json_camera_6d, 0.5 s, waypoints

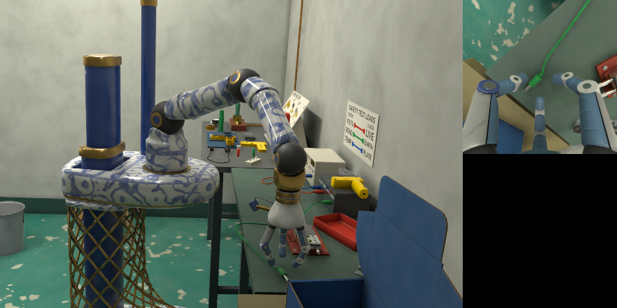R 127 254 1177, -4 97 25, 89 -8 44, 47, tips 0 -31 147, 27 16 147, -27 16 147. Base. Camera 573, 5 -97 -25
{"arm": {"position": [0.127, 0.254, 1.177], "rotation": [-0.449, -0.242, 0.860, 0.893, -0.077, 0.444], "gripper": 0.047, "thumb": [0.000, -0.031, 0.147], "index": [0.027, 0.016, 0.147], "middle": [-0.027, 0.016, 0.147]}, "base": [0.000, 0.000, 0.000]}

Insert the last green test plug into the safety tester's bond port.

{"arm": {"position": [0.125, 0.277, 1.186], "rotation": [-0.449, -0.242, 0.860, 0.893, -0.077, 0.444], "gripper": 0.026, "thumb": [0.000, -0.021, 0.147], "index": [0.017, 0.010, 0.147], "middle": [-0.018, 0.010, 0.147]}, "base": [0.000, 0.000, 0.000]}
